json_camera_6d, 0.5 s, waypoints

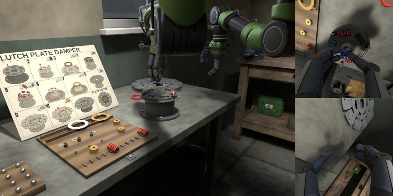R 283 -150 1054, -15 56 81, -21 -82 53, 60, tips 0 -39 145, 12 38 146, -12 38 146. L 40 -83 884, -5 98 22, 49 -16 85, 15, tips 0 16 145, 12 -16 146, -12 -15 146. Base. Camera 347, -1 -95 -32
{"right": {"position": [0.283, -0.150, 1.054], "rotation": [-0.966, 0.092, -0.242, -0.211, -0.822, 0.528], "gripper": 0.060, "thumb": [0.000, -0.039, 0.145], "index": [0.012, 0.038, 0.146], "middle": [-0.012, 0.038, 0.146]}, "left": {"position": [0.040, -0.083, 0.884], "rotation": [-0.868, -0.149, 0.474, 0.494, -0.163, 0.854], "gripper": 0.015, "thumb": [0.000, 0.016, 0.145], "index": [0.012, -0.016, 0.146], "middle": [-0.012, -0.015, 0.146]}, "base": [0.000, 0.000, 0.000]}

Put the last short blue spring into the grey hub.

{"right": {"position": [0.283, -0.150, 1.054], "rotation": [-0.966, 0.091, -0.242, -0.210, -0.822, 0.529], "gripper": 0.061, "thumb": [0.000, -0.040, 0.145], "index": [0.012, 0.038, 0.146], "middle": [-0.012, 0.038, 0.146]}, "left": {"position": [0.091, -0.061, 0.939], "rotation": [-0.736, -0.206, 0.645, 0.671, -0.102, 0.734], "gripper": 0.000, "thumb": [0.000, 0.010, 0.144], "index": [0.012, -0.011, 0.145], "middle": [-0.012, -0.011, 0.145]}, "base": [0.000, 0.000, 0.000]}
